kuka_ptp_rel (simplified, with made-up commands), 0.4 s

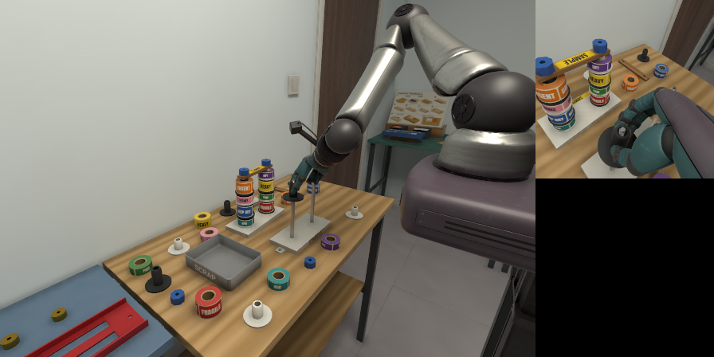R joints 47 62 56 137 44 -73 -5, 457 -14 982, 40 23 -89, 50 -87 0, 17, tips 15 30 124, 24 62 125, 6 62 125, -10 43 56, -22 42 50. Torso joints 816. Base. Camera 61 599 1283, 59 -73 -35, -78 -63 0

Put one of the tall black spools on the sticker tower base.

PTP_REL {A1 -4.62, A2 13.32, A3 -11.19, A4 -6.48, A5 -13.34, A6 -3.45, A7 5.64}
GRIP(2.3)
